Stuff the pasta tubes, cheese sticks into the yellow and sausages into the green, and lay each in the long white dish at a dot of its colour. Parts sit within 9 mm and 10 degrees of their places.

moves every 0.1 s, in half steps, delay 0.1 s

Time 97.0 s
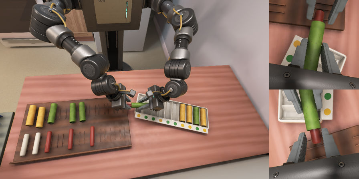C560 R512660319550587502504500400030e431585364 L525660319443582498496500600027e568591392

R466514499
R457516497
R459514491
R473506482
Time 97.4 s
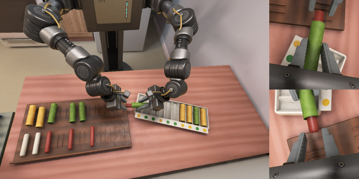C560 R505662319550587502504500400030e426586363 L525660319443582498496500600027e568591392

R491502476
R507498478
R516500485
R523500492
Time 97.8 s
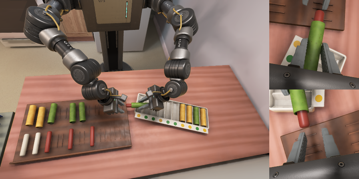C560 R504663315550587502504500400030e426587362 L525660319443582498496500600027e568591392

R530498497
R533498500
R535498504
R533498503
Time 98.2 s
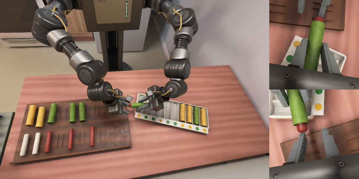C560 R509663314550587502504501400030e432588363 L525660319443582498496500600027e568591392

R519496502 L509498502
R491498498 L524498501
R464500491498512499500 L544496498500486500500
R450500480498532499500 L559494495500466500500
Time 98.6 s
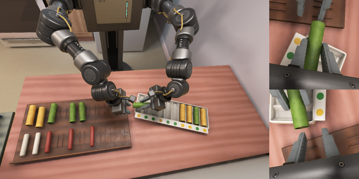C560 R511662314550587502503500400030e435589364 L528660320443582497496500600027e569591392

R442500471500550500500 L570488493500448500500
R441500465500560500500 L578486493500438500500
R439500464500564500500e446488499 L582484491500434500500
R438502463500564500500e453494499 L582486491500434500500
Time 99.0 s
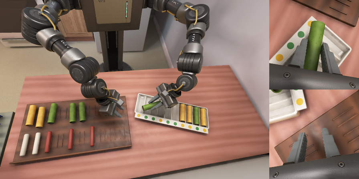C560 R500663308548587486472500404030e423588362 L541659318447582479463500593027e583589398

R436500462500564500500e464494501 L583486490500434500500
R436502462500566500500 L583486493500434500500
R438500463500566500500 L585488494500434500500
R437500465500566500500 L585488494500434500500e537490531
